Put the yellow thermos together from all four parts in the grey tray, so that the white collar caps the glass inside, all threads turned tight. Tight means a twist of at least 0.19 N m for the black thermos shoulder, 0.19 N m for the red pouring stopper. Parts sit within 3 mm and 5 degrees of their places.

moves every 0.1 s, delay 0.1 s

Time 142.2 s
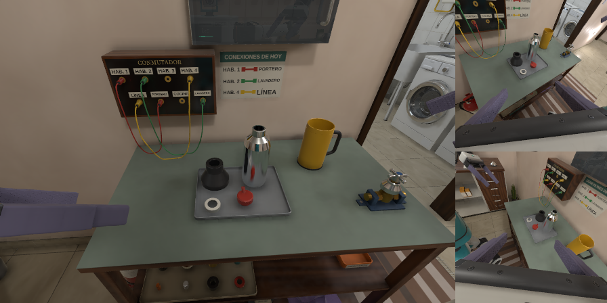C536 R581537318434567533544500590128e635536236 L453561300550567554585471457128e378562221 E475536

hold
R500497500 L500497500
R500490500e500491500 L500490500e500491500
R500483500e500482500 L500482500e500482500
R500478500e500478501 L500477500e500478501
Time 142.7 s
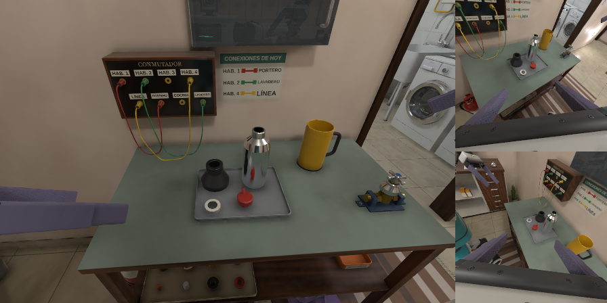C536 R581537318434567533544500590128e635537236 L453560300550567555585471457128e378563221 E475536

R500476500e500478502 L500476500e500478502
R500477500e500478501 L500478500e500478501
R500483500e500481498 L500483500e500481498
R500491500e500487497 L500491500e500488496
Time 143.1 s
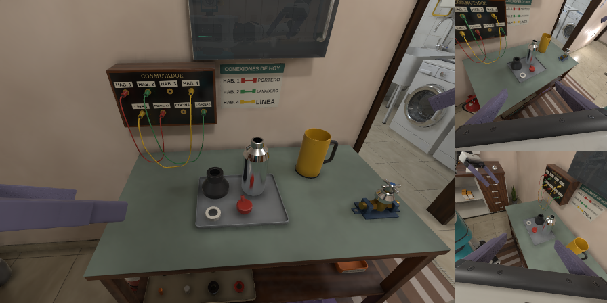C536 R581536318434567533544500590128e635536237 L453559300550567555585471457128e378562222 E475536

hold
hold
hold
hold
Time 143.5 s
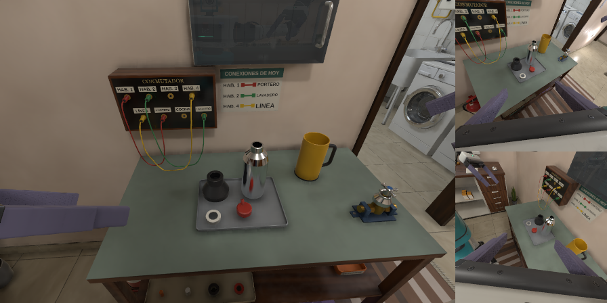C536 R581538318434567533544499590128e635536236 L453561300550567554585471457128e378562221 E475536

hold
B500500498
B500500493
B500500487
B500500481
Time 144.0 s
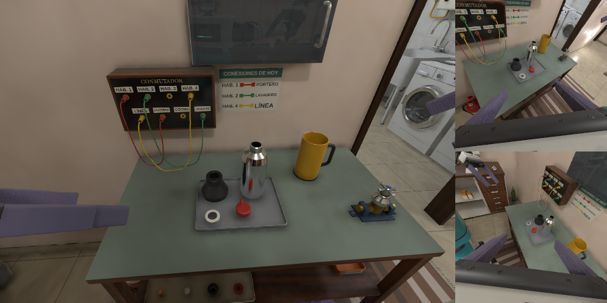C536 R581538318434567533544500590128e635536236 L453561300550567555585471457128e378562221 E475536

B500500476
B500500470
R501500499 L501500500 B500500464
B500500458
